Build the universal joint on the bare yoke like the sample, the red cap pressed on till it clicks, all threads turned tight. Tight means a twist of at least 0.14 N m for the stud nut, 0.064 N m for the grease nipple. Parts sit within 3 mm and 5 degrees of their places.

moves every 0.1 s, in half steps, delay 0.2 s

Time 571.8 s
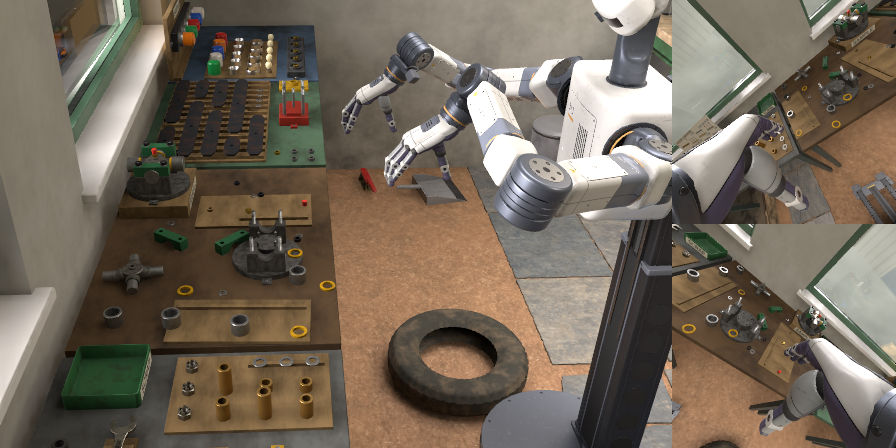C532 R519697684500600500400500495096t515488623i521606624m504606625r487607622l472604602e596688736 L539679587500600500600500505096t515512623i521394624m504394625r487393622l472396602e574643506

hold
Rm500498500
Ri498500500m500481499r500489501l500498501
Ri496500500m500456485r500458494l502476507
Ri495500500m502446462r502437467l506446496
Rm502461457r503452448l507440467
Ri498500500m502484471l504464455
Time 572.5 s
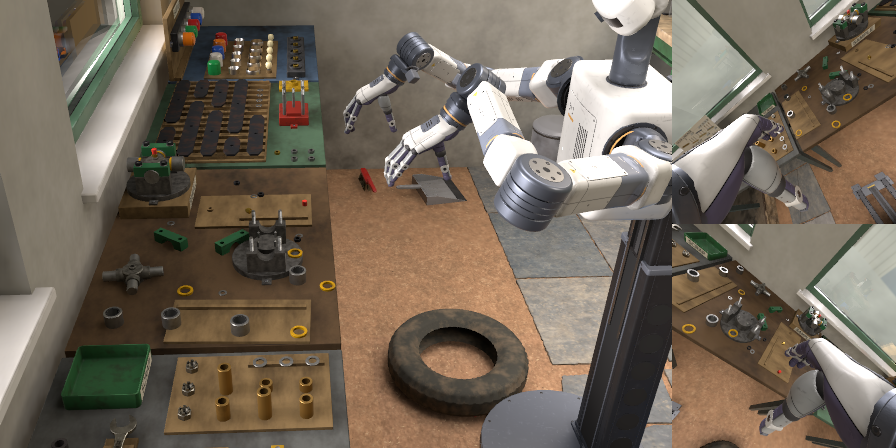C532 R519697684500600500400500495091t515488623i519605624m504582622r487588622l473596606e596688736 L539679587500600500600500505096t515512623i521394624m504394625r487393622l472396602e574643506

Rl501491467
Rm500499494l500501486
Rm500500495r500500495l501501494
hold
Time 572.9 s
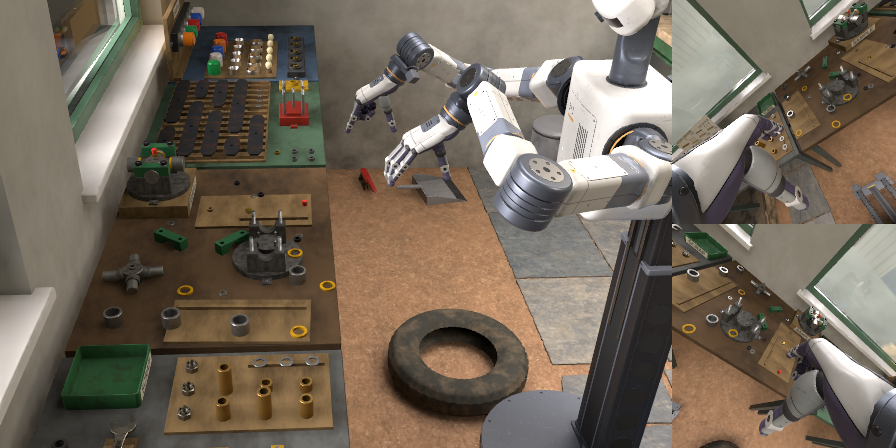C532 R519697684500600500400500495072t515488623i515605624m506543579r490540571l478538566e596688736 L539679587500600500600500505096t515512623i521394624m504394625r487393622l472396602e574643506

R502504498496500498500r500500498
R504512494492502493500r500500499
R505520490489504491500
R507526485483504487500e504504500
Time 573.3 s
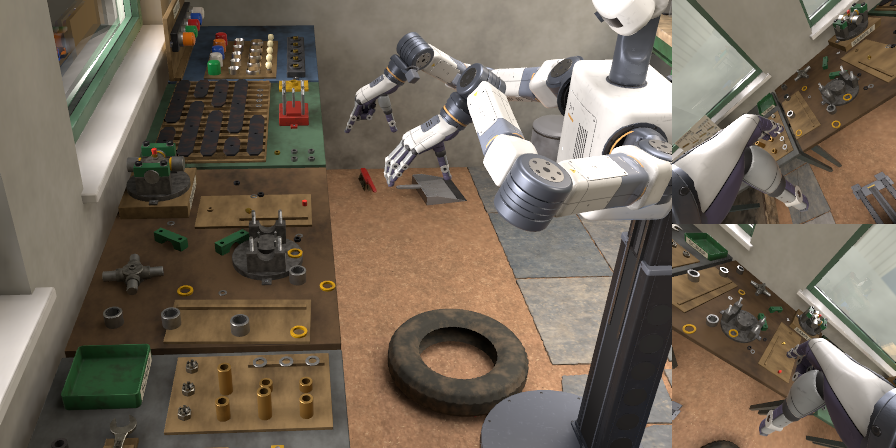C532 R519697684501600499400501495072t515488623i515606624m506543574r490540567l479539560e597688736 L539679587500600500600500505096t515512623i521394624m504394625r487393622l472396602e574643506

R512532479477506482500e508504503
R516536477471508480500e512508503
R518540473468512475500e512510503
R520540471464514471500e512512501
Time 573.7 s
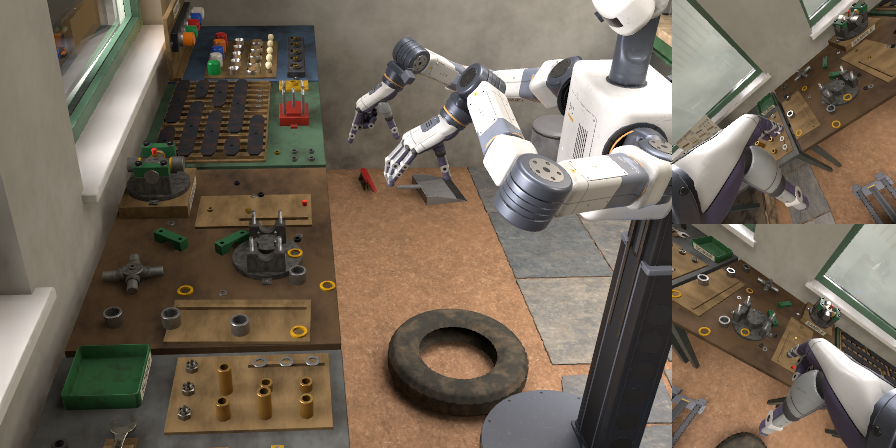C532 R521703680510599487401510498072t515488623i515606624m506543574r490540566l479539560e597689736 L539679587500600500600500505096t515512623i521394624m504394625r487393622l472396602e574643506

R523542468461518465500e512512501
R525542466455520460500e516514501
R527538466453524456500e518514503
R525530466450530452500e520516502
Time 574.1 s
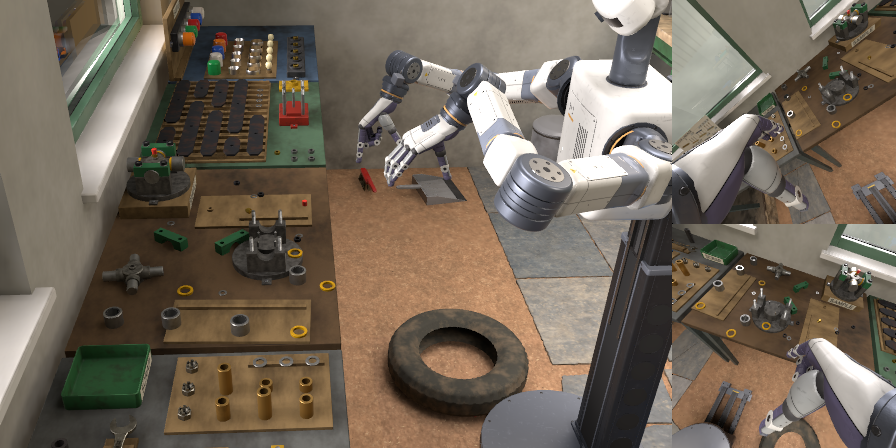C532 R526711673527588460405531503072t515488623i515606624m506543574r490540566l479539559e600692736 L539679587500600500600500505096t515512623i521394624m504394625r487393622l472396602e574643506

R513514457444536452500e516516499
R487478437431542455500e505518492
R454432418419550458500e487522483
R428392414411554457500e474520476
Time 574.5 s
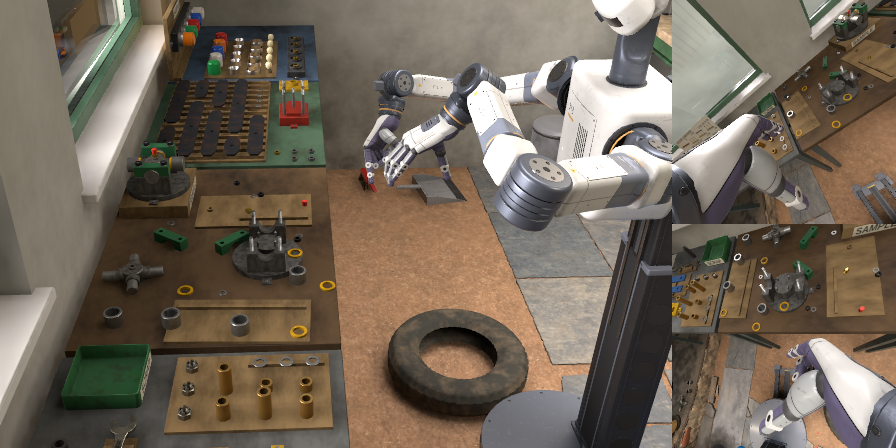C532 R531716663539553425422562504072t515488623i515606624m506543574r490540566l479539559e604695736 L539679587500600500600500505096t515512623i521394624m504394625r487393622l472396602e574643506

R415372427407552453500e468520471
R408362449400550446500e466520467
R402366474397546436500e467520465
R398376498393540428500e465518463
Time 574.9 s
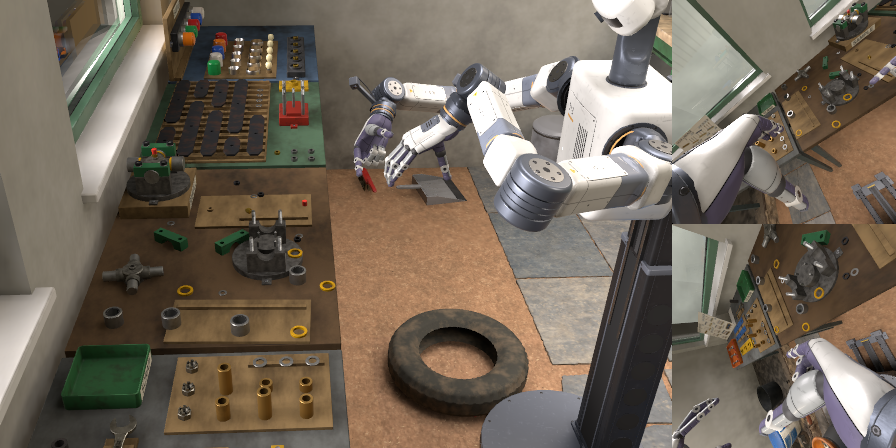C532 R517693646512487402444581482072t515488623i515606624m506543574r490540566l479539559e599699732 L539679587500600500600500505096t515512623i521394624m504394625r487393622l472396602e574644506

R394394518388532419500e463516461
R391422532386526413500e463514459
R393454538386520411500e463512457
R397486536385514409500
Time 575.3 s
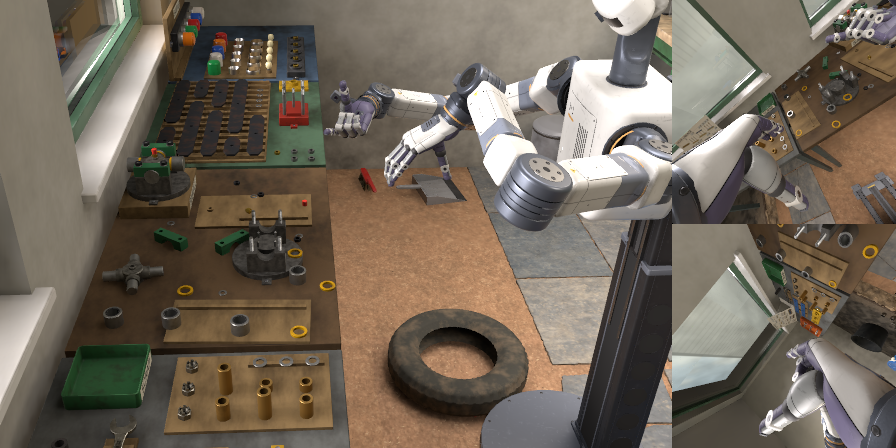C532 R493665646461428442474569432072t515488623i515606624m506543574r490540566l479539560e591703724 L539679587500600500600500505096t515512623i521394624m504394625r487393622l472396602e574643506

R404516529383510405500
R417542514387506407500
R432564497389506407500
R450582476391506405500
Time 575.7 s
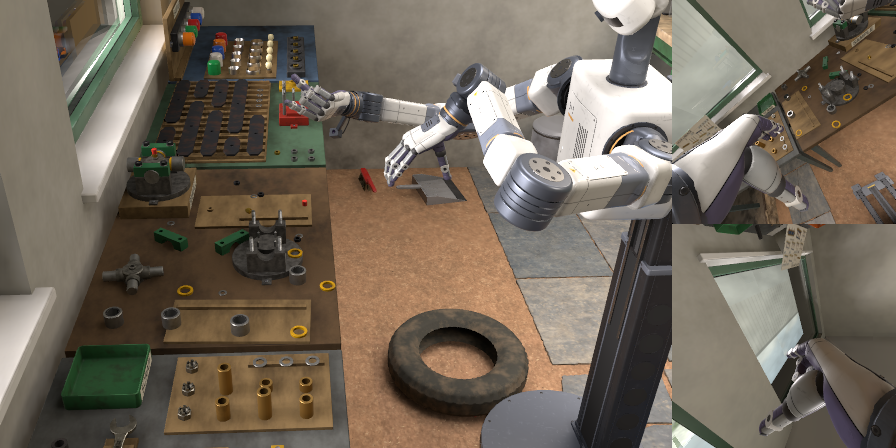C532 R469662656412453506491504400072t515488623i515606624m506543574r490540566l479539560e583705715 L539679587500600500600500505096t515512623i521394624m504394625r487393622l472396602e574643506

R467586459397506408500e463494455
R481580454410512415500e465488459
R491564465427522426500e467486459
R498552476441530437500e471488460
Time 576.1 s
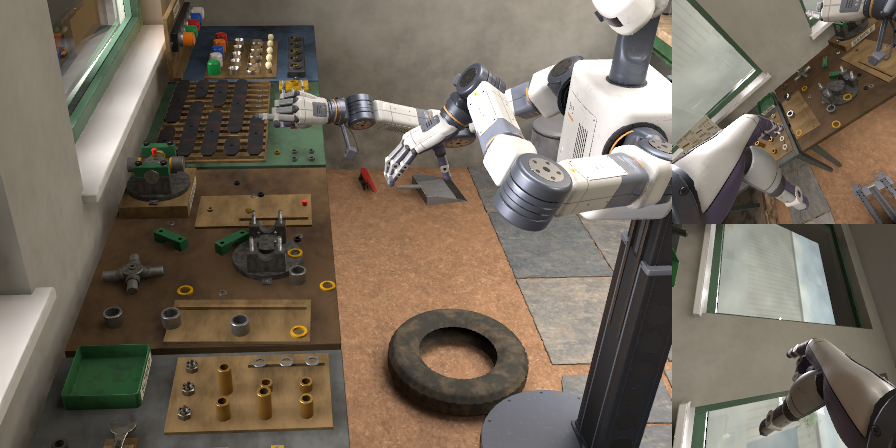C532 R457682653407531517467443425072t515488623i515606624m506543574r490540566l479539560e576705705 L539679587500600500600500505096t515512623i521394624m504394625r487393622l472396602e574643506

R503542482448534444500e473486462
R509536483454536448500e475484462
R515528483460536453500e477484464
R519526485463538457500e479484466
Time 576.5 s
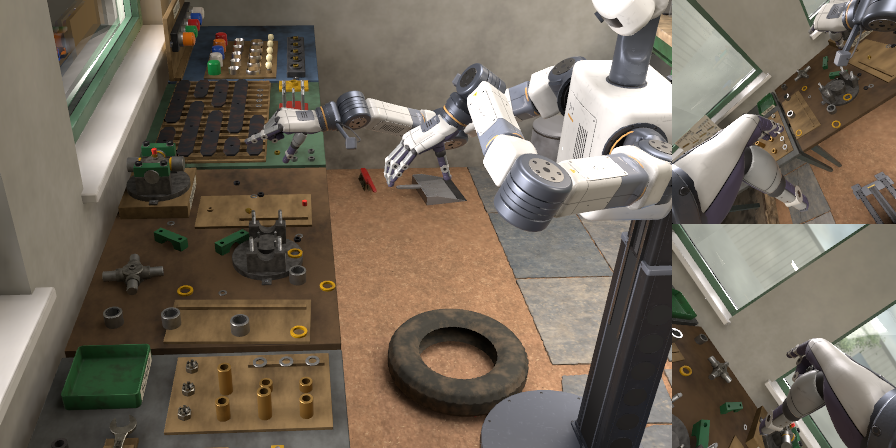C532 R457696646436577506426442466072t515488623i515606624m506543574r490540566l479539559e569702696 L539679587500600500600500505096t515512623i521394624m504394625r487393622l472396602e574644506

R521526490467542461500e481486466
R523524494471542466500e484486471
R522524500474542470500e486488475
R520522504478542474500e488490477
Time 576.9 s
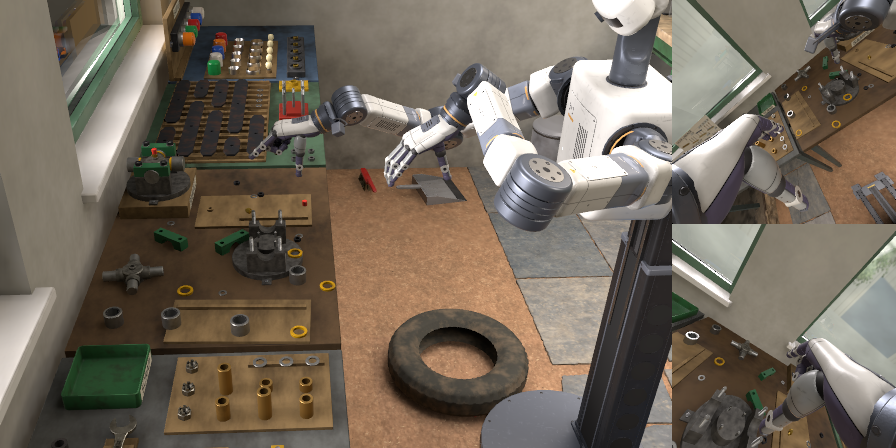C532 R462702643464593495407464504072t515488623i515606624m506543574r490540566l479539559e565699689 L539679587500600500600500505096t515512623i521394624m504394625r487393622l472396602e574643506

R518520505484540479500e490490479
R515516507487536481500e491490481
R516514505489530485500e491492485
R514510503491526487500e493494487
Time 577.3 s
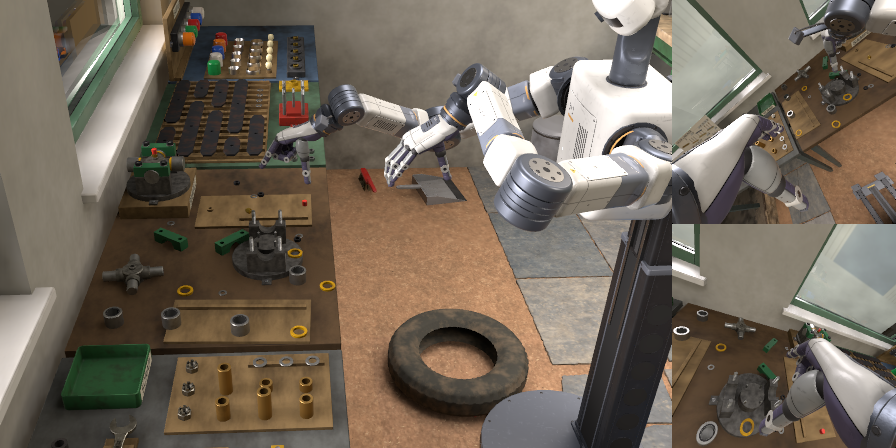C532 R467707643480597487408486537072t515488623i515606624m506543574r490540566l479539560e563697684 L539679587500600500600500505096t515512623i521394624m504394625r487393622l472396602e574643506

R512506503493522489500
R508504505496516494500
R506504502498510496500
R502502500498506498500
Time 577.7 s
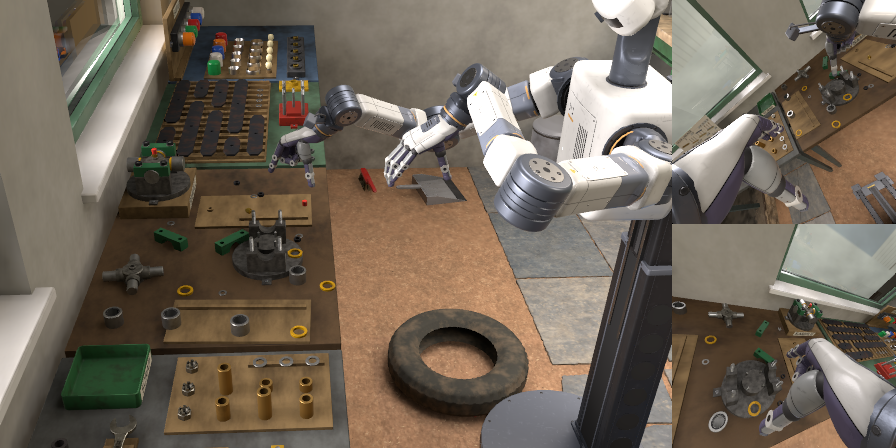C532 R471710644486598484417498556072t515488623i515606624m506543574r490540566l479539560e561696681 L539679587500600500600500505096t515512623i521394624m504394625r487393622l472396602e574644506

hold
R500500500
hold
hold
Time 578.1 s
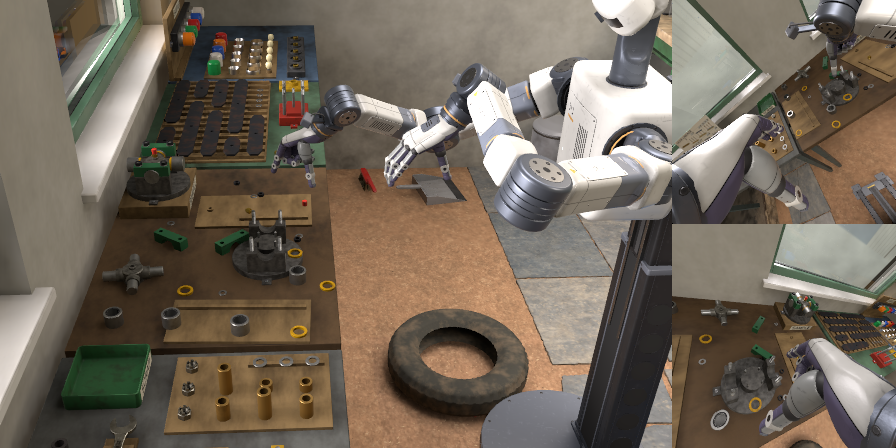C532 R471710644487598483420500560072t515488623i515606624m506543574r490540566l479539560e561696680 L539679587500600500600500505096t515512623i521394624m504394625r487393622l472396602e574644506

R500486500t500508502i500493502
R500464500t500512502i500489502
R500434500t500512501i500487501
R500412500t500509498i500489495
R500396500t500509493i500490490e475436492
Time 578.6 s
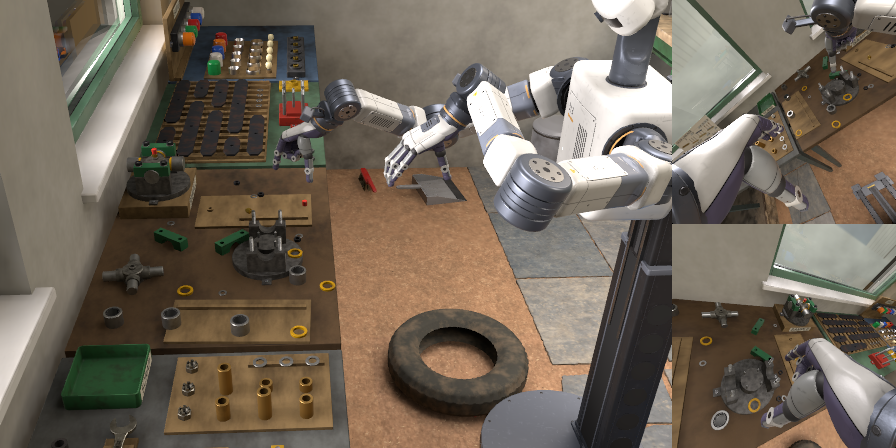C532 R471705644487598483420500560057t515497625i515596626m506543574r490540566l479539560e560694680 L539679587500600500600500505096t515512623i521394624m504394625r487393622l472396602e574644506

R500396500t500511486i501488483
R500420500t500511484i500495490
R500460500t500504491i500497493
R500516500t500502498i500499500
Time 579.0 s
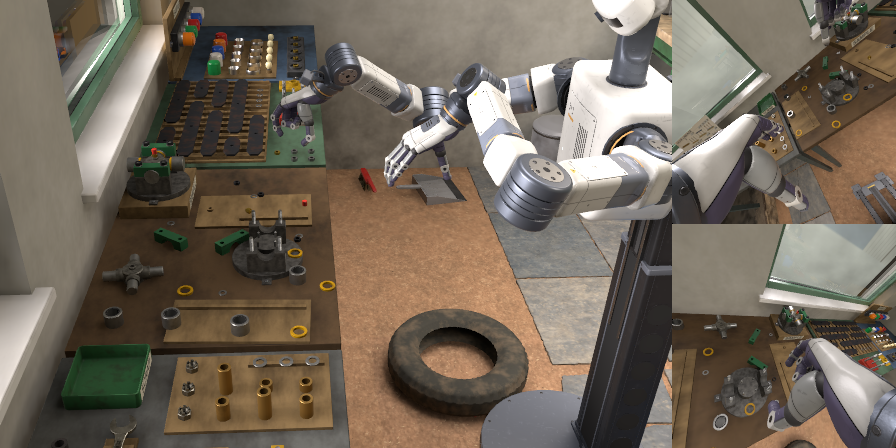C532 R471684644487598483420500560035t516512614i516579611m506543574r490540566l479539560e556682678 L539679587500600500600500505096t515512623i521394624m504394625r487393622l472396602e574643506

R500566500t500507499i501492498m500500498r500501498l500500498
R500600502t500504499i500497499m500500499r500500499l500501500
R500608502t501507498i501494498m500500498r500501498l500501498
R500612500t500497499i499504500m500500502r500500501l500500501e523556512
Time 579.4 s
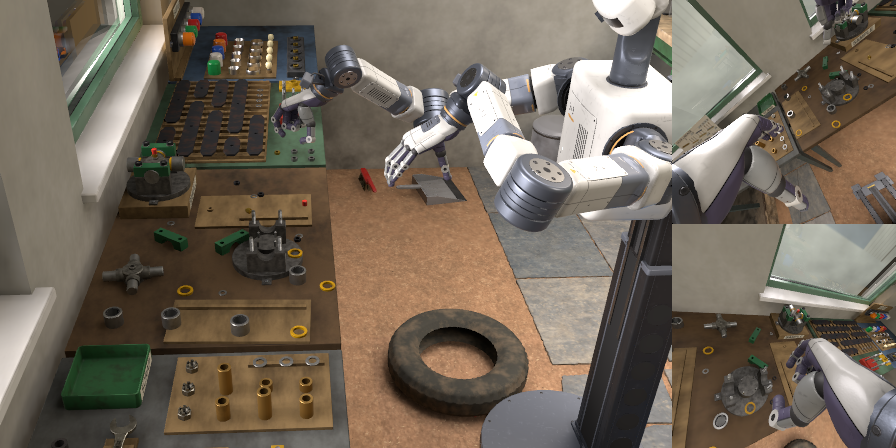C532 R471690644487598483420500560026t516518608i516574608m506543573r490540565l479539558e556683678 L539679587500600500600500505096t515512623i521394624m504394625r487393622l472396602e574643506

R500610500m500500502e525552512
R500612500e525550508
R500612500i500501500
R500610500
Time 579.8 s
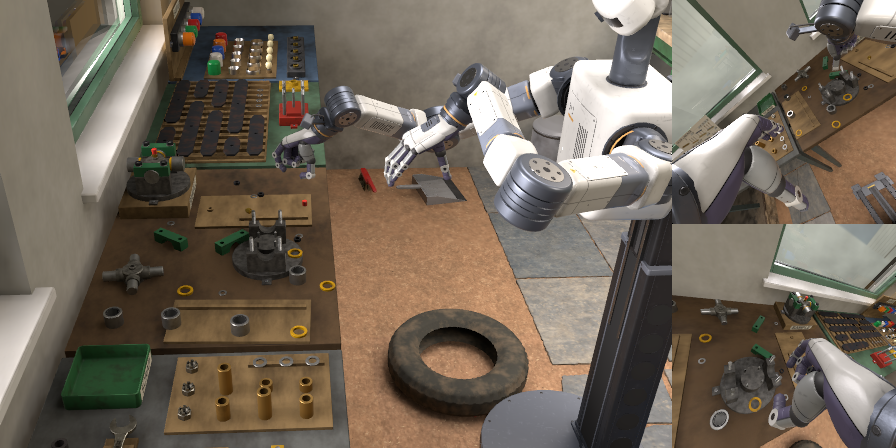C532 R471714644488598483420500560028t516517607i516577608m506543574r490540566l479539559e561696681 L539679587500600500600500505096t515512623i521394624m504394625r487393622l472396602e574643506

R502610500
R502612500
R500610500
R500602500500502500500
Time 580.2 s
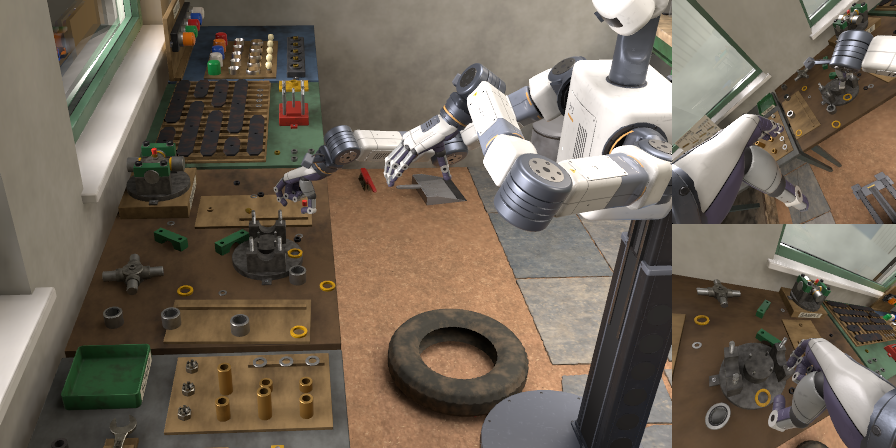C532 R471738644488598483420500560029t516516607i516577608m506543574r490540566l479539559e567706681 L539679587500600500600500505096t515512623i521394624m504394625r487393622l472396602e574643506

R500586500e511516489
R500560500
R500534500
R502514500
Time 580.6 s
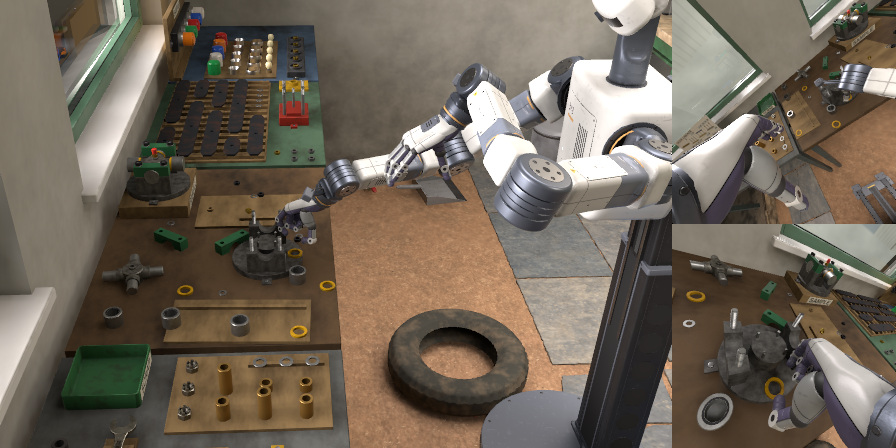C532 R471758644488598483420500561029t516516607i516577608m506543574r490540566l479539559e571712678 L539679587500600500600500505096t515512623i521394624m504394625r487393622l472396602e574643506

hold
hold
hold
hold
hold
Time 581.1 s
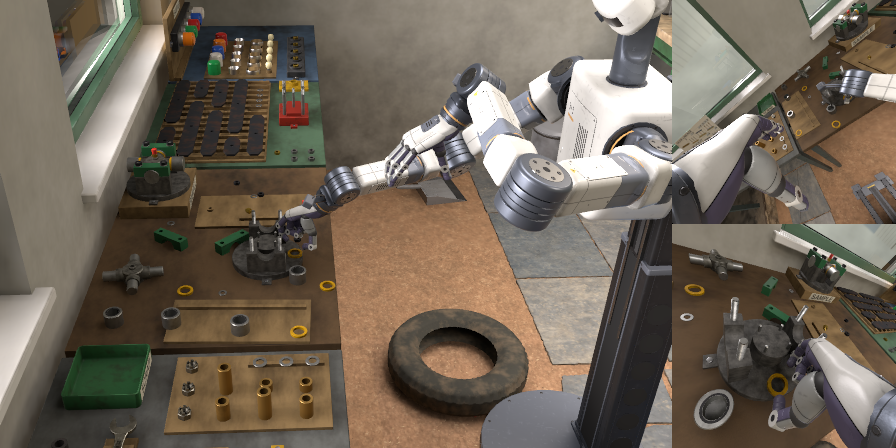C532 R472761644487598483420500561029t516516607i516577608m506543574r490540566l479539559e571713677 L539679587500600500600500505096t515512623i521394624m504394625r487393622l472396602e574643506

hold
R498512500
R496526498502498500500
R498532498
R500528500
R500520500
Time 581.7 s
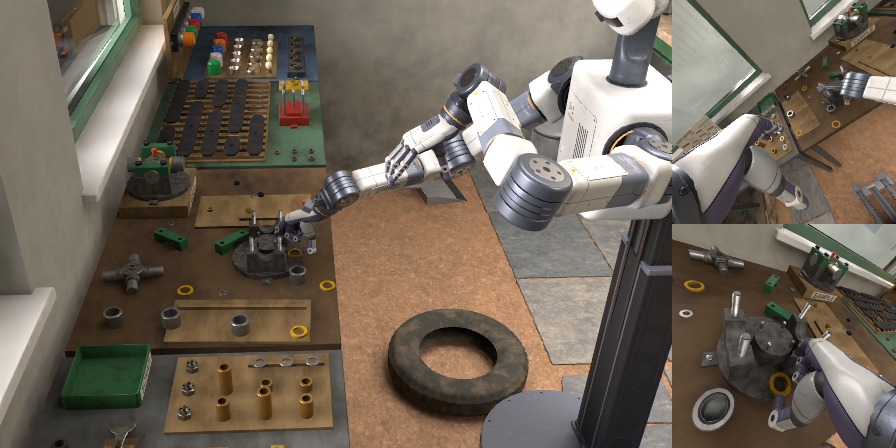C532 R471764644488598484420500560029t516516607i516577608m506543574r490540566l479539559e571713676 L539679587500600500600500505096t515512623i521394624m504394625r487393622l472396602e574643506

R500514498
hold
hold
hold
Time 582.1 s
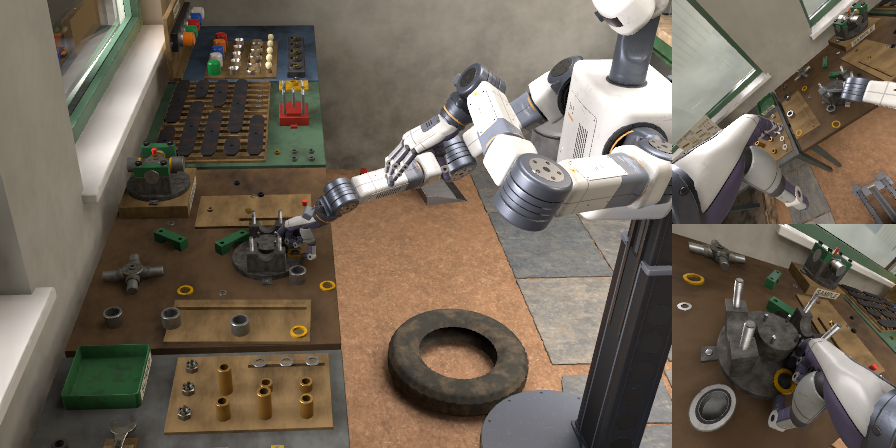C532 R471768644487598484420499560029t516516607i516577608m506543574r490540566l479539559e572713675 L539679587500600500600500505096t515512623i521394624m504394625r487393622l472396602e574643506

Rt501506499i501495500
hold
Ri501495500
Rt500498500i500495500
Ri500495500
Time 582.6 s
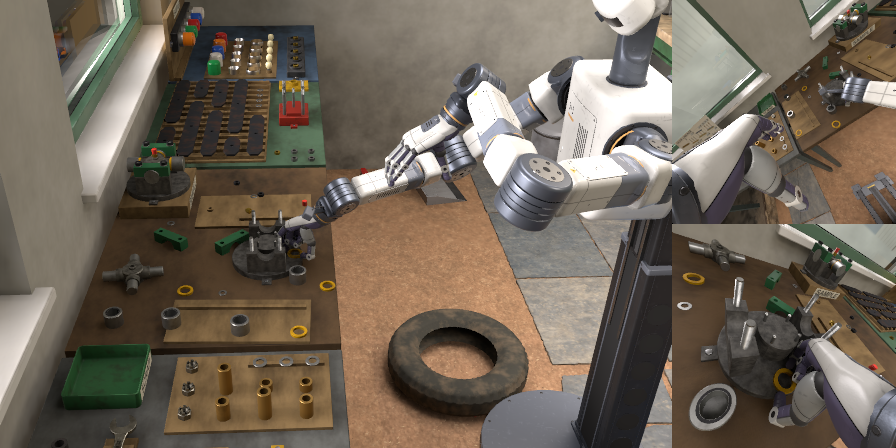C532 R471768644487598484420499560023t516521606i517573607m506543574r490540566l479539559e572713675 L539679587500600500600500505096t515512623i521394624m504394625r487393622l472396602e574643506

Rt500502499i500497499m500500499r500500499l500500499
R500502500t500505499m500500497r500500498l500500498
Rt500508499i500497499r500500497
Ri501494499m500500497r500500497l500500498
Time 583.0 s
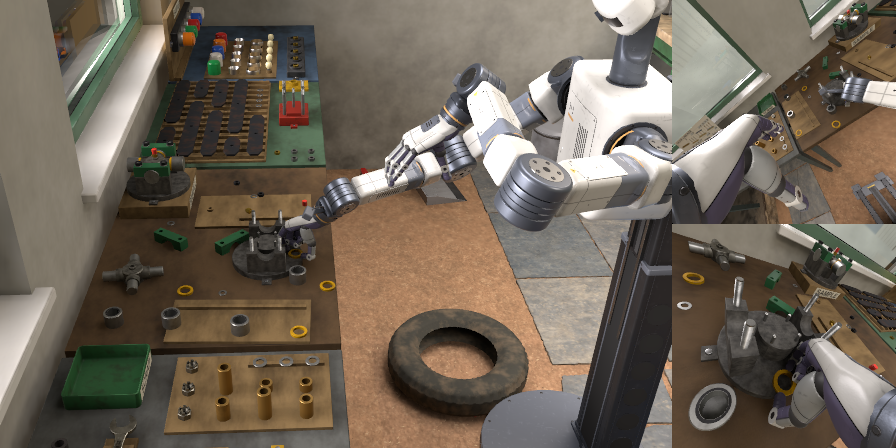C532 R471768644487598484420499560021t517520606i517569607m506543574r490540565l479539559e572713675 L539679587500600500600500505096t515512623i521394624m504394625r487393622l472396602e574643506

Rt501507498i501493498m500500497l500501498
Rt501508498i501492498m500500497r500501498
Rl500501498
R498498500t501509498i502491497m500500498r499501498
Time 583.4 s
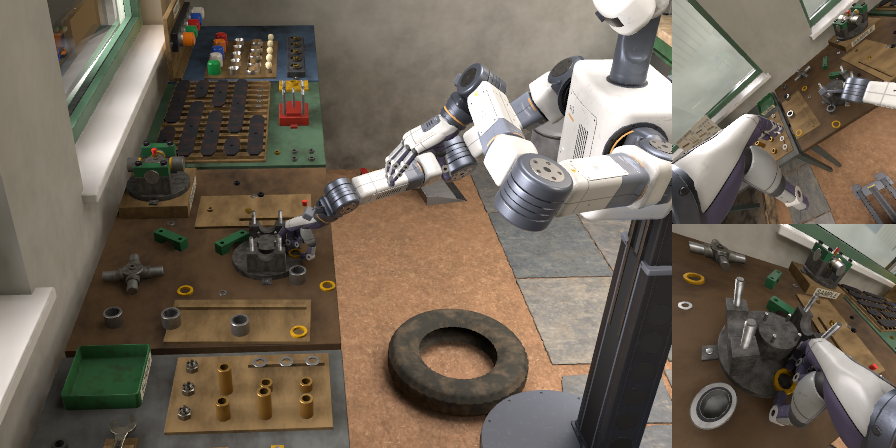C532 R471768644487598484420499560020t517522606i517570607m506544570r490540562l478540556e572714675 L539679587500600500600500505096t515512623i521394624m504394625r487393622l472396602e574643506

R498492500
R498480500t501510497i502490496r500501498l501500499
R500466500500502500500t500512496i501489496m500501499
R500448502500506500500
R498432502500512500500t501513495i502487495m500500498r500500499l500500499
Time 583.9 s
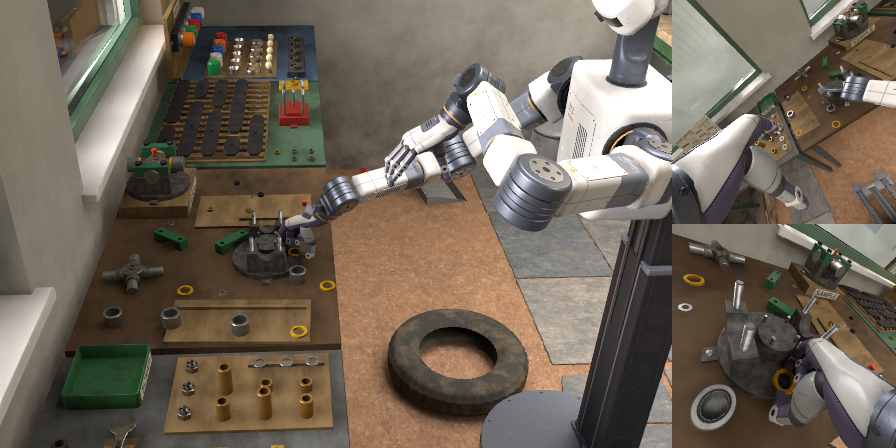C532 R471766644488598484420500560020t517522607i518570608m506544567r490542560l478541554e572713675 L539679587500600500600500505096t515512623i521394624m504394625r487393622l472396602e574643506

R496420504500518500500
R496420506500520500500e478472498
R491430515500522498500t501515495i502485494m500501499r499501499l500501499e476468498
R484446529500522498500
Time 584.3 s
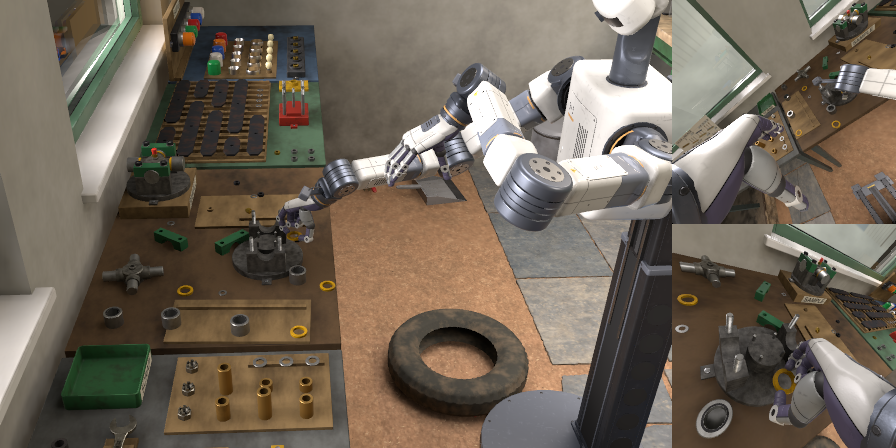C532 R471753645486598485425499567020t517522607i517570608m506544565r490542559l479541553e570711676 L539679587500600500600500505096t515512623i521394624m504394625r487393622l472396602e574643506

R473468544500522500500t501516494i502484493m500501499r500501498
R465486558502522500500
R468502554502518500500
R477512540500512500500
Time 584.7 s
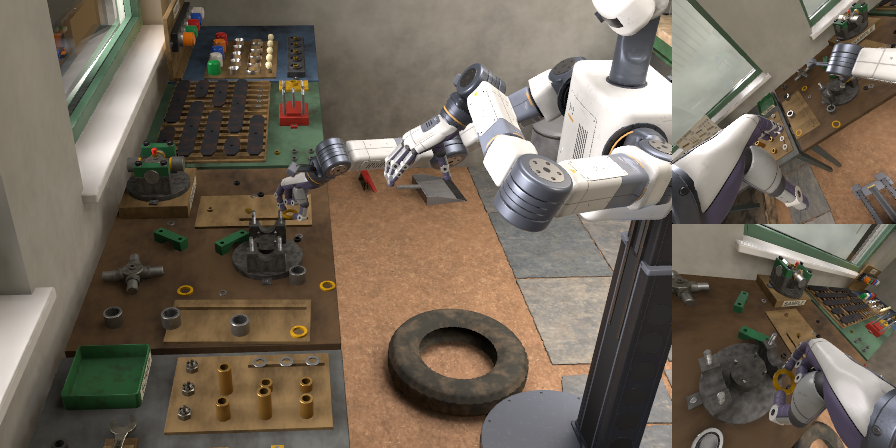C532 R467741651484598487437500578020t517522607i517570608m506545564r490543557l478542552e565704675 L539679587500600500600500505096t515512623i521394624m504394625r487393622l472396602e574644506

R488514523500508500500
R495512510
Rt501517494m500500499l500500499
hold
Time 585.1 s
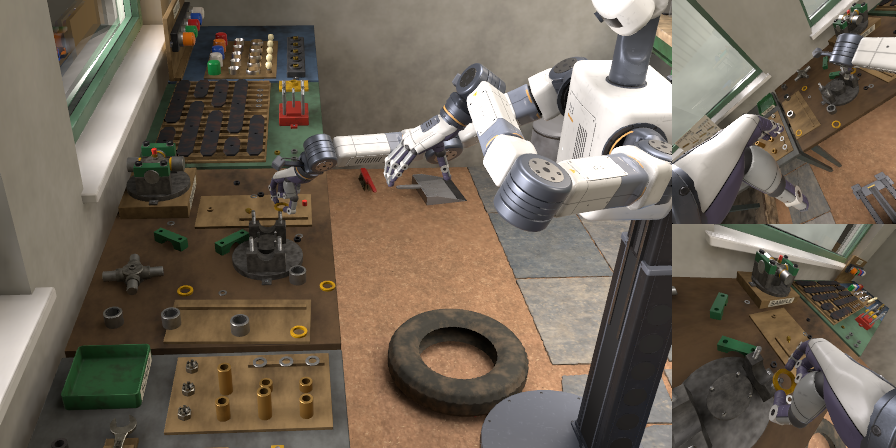C532 R462743660483598489445500584021t517522607i517570608m506545564r490543557l478542552e562700674 L539679587500600500600500505096t515512623i521394624m504394625r487393622l472396602e574643506

hold
hold
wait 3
R500506500
R500514500
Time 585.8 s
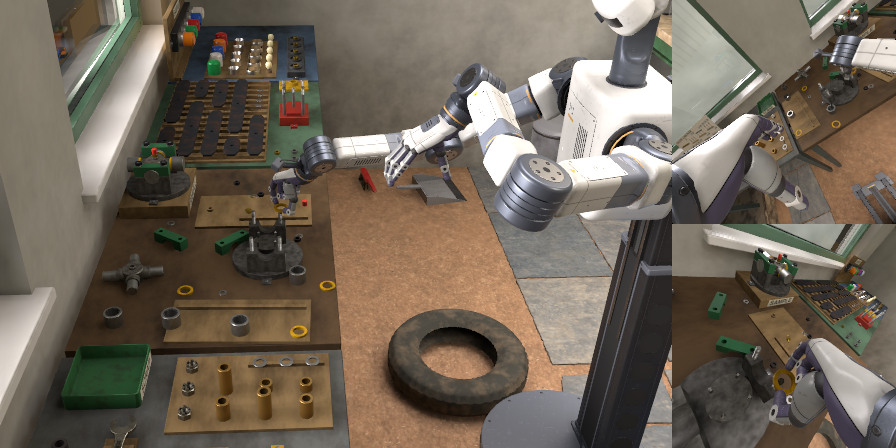C532 R462743660483598490445499584021t517522607i517570608m506545563r490543556l478542551e562700673 L539679587500600500600500505096t515512623i521394624m504394625r487393622l472396602e574644506

R502526500
R502532500
R502536500
R502532500
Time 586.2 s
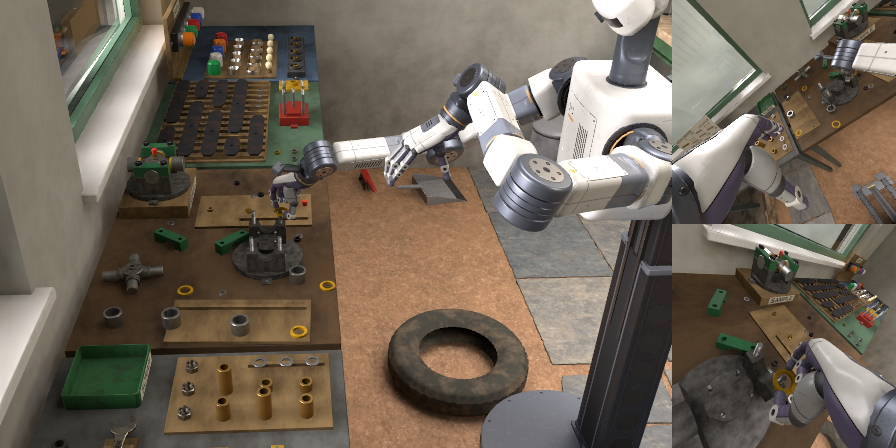C532 R462747660483598490446499584021t517522607i517570608m506545563r490543556l478542551e563701673 L539679587500600500600500505096t515512623i521394624m504394625r487393622l472396602e574644506

R504524500
R502512500
hold
hold
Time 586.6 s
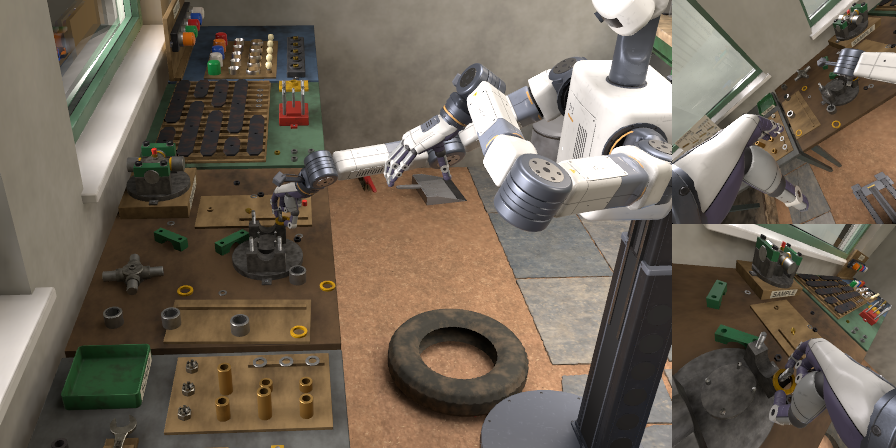C532 R463753660483598490445499584021t517522607i517570608m506545563r490543556l478542551e563703672 L539679587500600500600500505096t515512623i521394624m504394625r487393622l472396602e574644506

R500500500498500500500
hold
hold
Rt500513496i502487495
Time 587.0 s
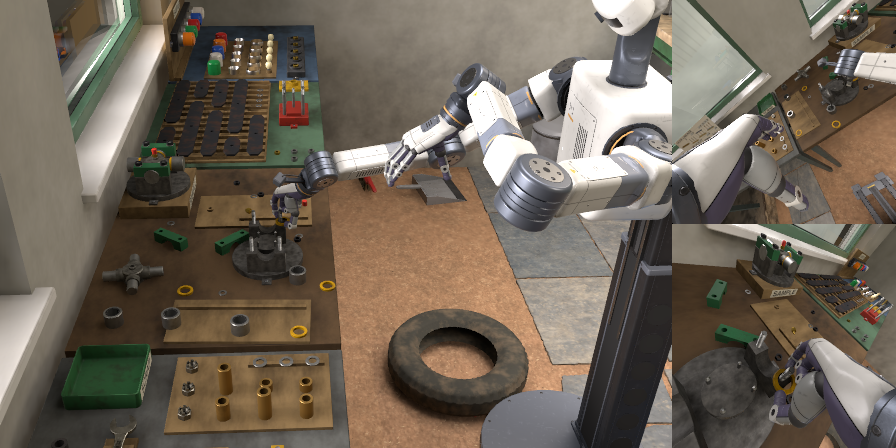C532 R463753660483598489445500584021t517522607i517570608m506545563r490543556l478542551e564703672 L539679587500600500600500505096t515512623i521394624m504394625r487393622l472396602e574644506

Rt500504499i501495499
Rt500499500i500501500
Rt500496500i500503500
Rt498495500i499505499
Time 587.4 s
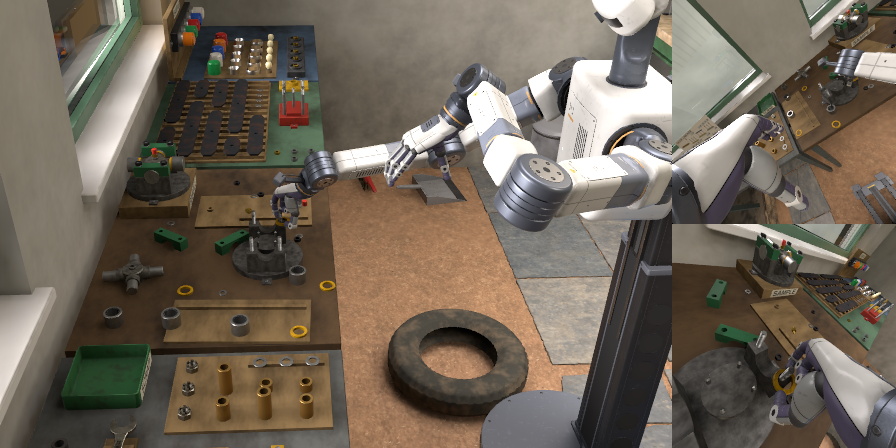C532 R463753660483598489445500584021t516522607i517570608m506545563r490543556l478542551e564703672 L539679587500600500600500505096t515512623i521394624m504394625r487393622l472396602e574644506

Rt499496500i499504500
Rt500499500i499503500m500499504r500498504l500500502
Rm500498507r500499504l500499503
Rt501501499m500498508r500497505l501498506
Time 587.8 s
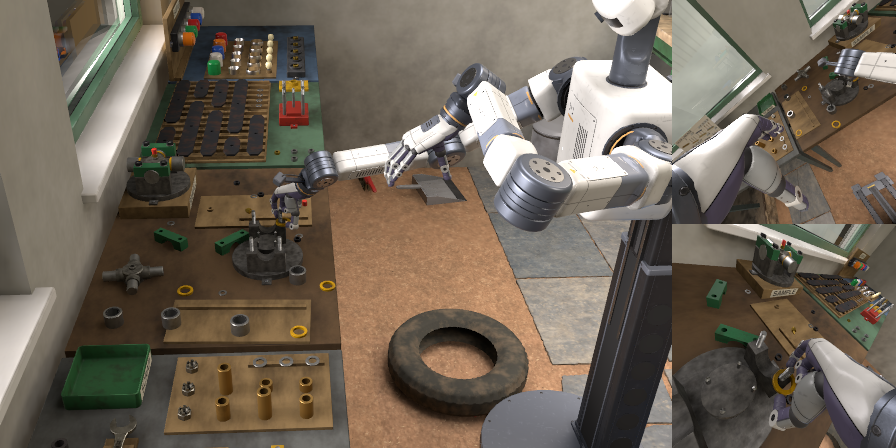C532 R463753660483598489445500584028t515517607i516575608m506545563r490543556l478542551e564703672 L539679587500600500600500505096t515512623i521394624m504394625r487393622l472396602e574644506

Rm500500506r500499506l501499504
Rm500501504l500500503
Rr500500502l500500502
Rr500500501
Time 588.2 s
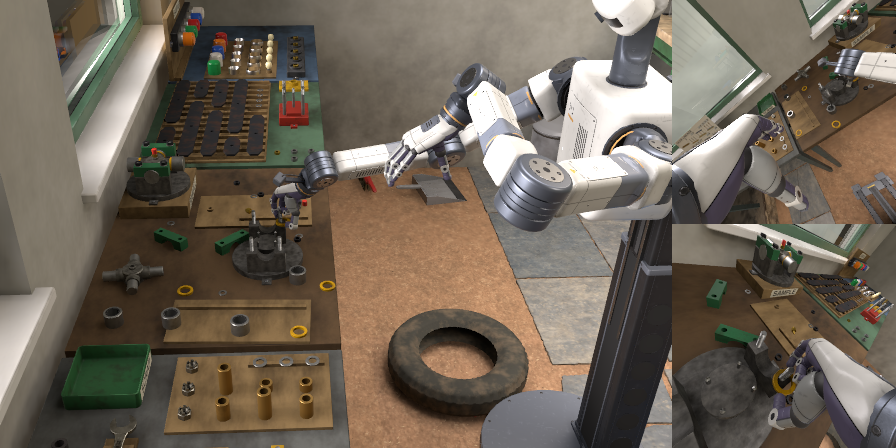C532 R463753660483598489445500584027t516518606i516576608m506543572r490540564l478540557e564703672 L539679587500600500600500505096t515512623i521394624m504394625r487393622l472396602e574644506

R500498500r500500501
R502490500l501500501
R504480502
R504464504l500499501
R506450504
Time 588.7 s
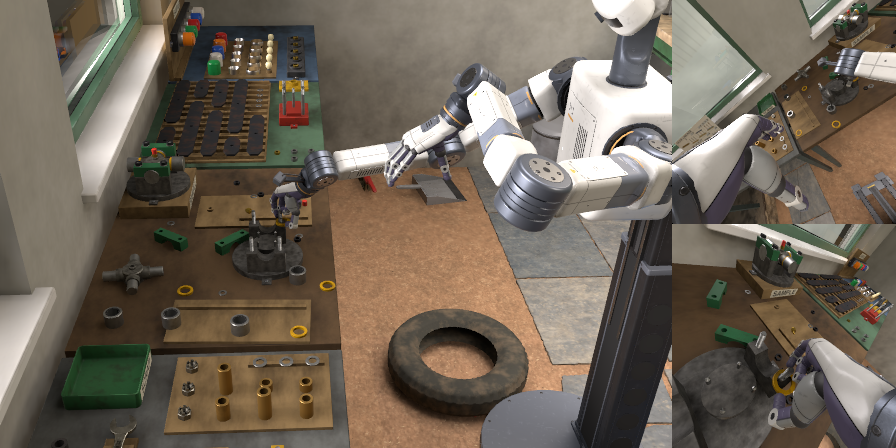C532 R463753660483598489445500584027t517518606i516576608m506544574r490540566l479540559e564703672 L539679587500600500600500505096t515512623i521394624m504394625r487393622l472396602e574644506

R504434502
R502426500e489478517
R500436498
R500454500
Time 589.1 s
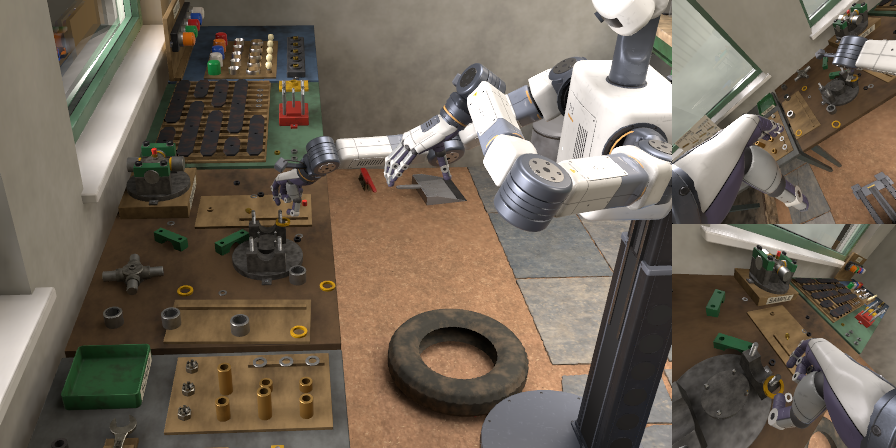C532 R464742661483598489446500584027t517518606i516576608m506544574r490540566l478539560e564702675 L539679587500600500600500505096t515512623i521394624m504394625r487393622l472396602e574644506

R498478500
R498492500
hold
hold
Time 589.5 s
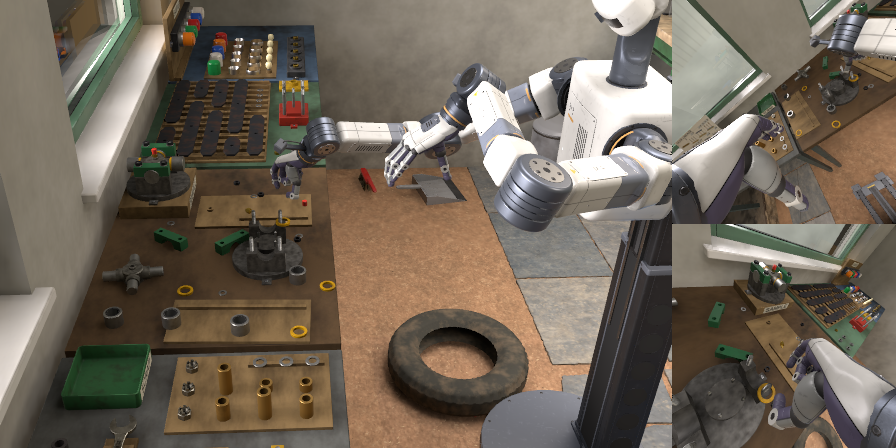C532 R464732660483598489445500584027t517518606i516576608m506544574r490540566l478539560e562698677 L539679587500600500600500505096t515512623i521394624m504394625r487393622l472396602e574644506

B503500502
B511500510
B524500521
B536499531
B546498539
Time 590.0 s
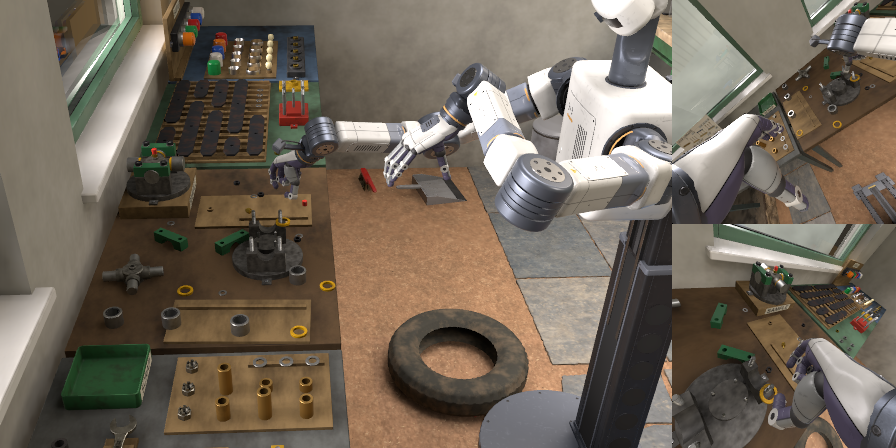C532 R462731658483598489444500583027t517518606i516576608m506544574r490540566l478539560e559698676 L538679586500600500600500506096t515512623i521394624m504394625r487393622l472396602e574644505

B554497545
B560495550
B562492553
B561490552
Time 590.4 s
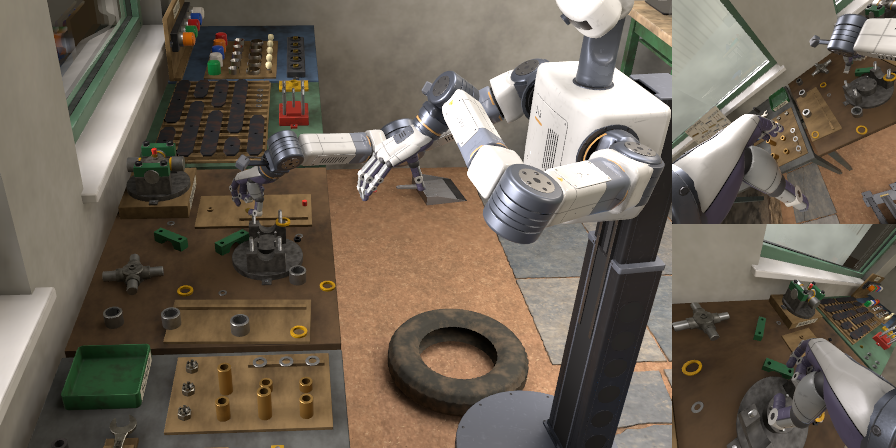C532 R438732635485598487435500576027t517518606i516576608m506544574r490540566l478539560e533698663 L522679571500600500598500518096t515512623i521394624m504394625r487393622l472396602e567644495

B557488550
B551487545
B543488539
B532489530
